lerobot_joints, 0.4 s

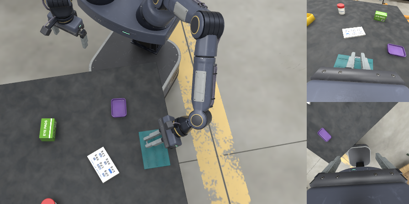R joints -42 32 -9 76 -12 84 36, 445 -3 250, 0 0 -100, 0 -100 0, 110. L joints 38 45 3 69 43 59 68, 601 400 64, 54 -60 -59, -75 -67 0, 17. Torso joints 466. Camera 995 586 1383, -38 -17 -91, -47 88 3
{"right_j1.pos": -42.2, "right_j2.pos": 32.0, "right_j3.pos": -9.5, "right_j4.pos": 76.0, "right_j5.pos": -11.7, "right_j6.pos": 83.9, "right_j7.pos": 36.1, "right_grip.pos": 100, "left_j1.pos": 38.2, "left_j2.pos": 44.7, "left_j3.pos": 2.9, "left_j4.pos": 69.3, "left_j5.pos": 43.2, "left_j6.pos": 58.7, "left_j7.pos": 68.0, "left_grip.pos": 15, "t1.pos": 465.6}

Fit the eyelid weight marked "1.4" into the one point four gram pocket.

{"right_j1.pos": -42.2, "right_j2.pos": 32.0, "right_j3.pos": -9.5, "right_j4.pos": 76.0, "right_j5.pos": -11.7, "right_j6.pos": 83.9, "right_j7.pos": 36.1, "right_grip.pos": 100, "left_j1.pos": 28.2, "left_j2.pos": 50.7, "left_j3.pos": 1.6, "left_j4.pos": 61.4, "left_j5.pos": 44.3, "left_j6.pos": 49.1, "left_j7.pos": 79.4, "left_grip.pos": 14, "t1.pos": 465.5}
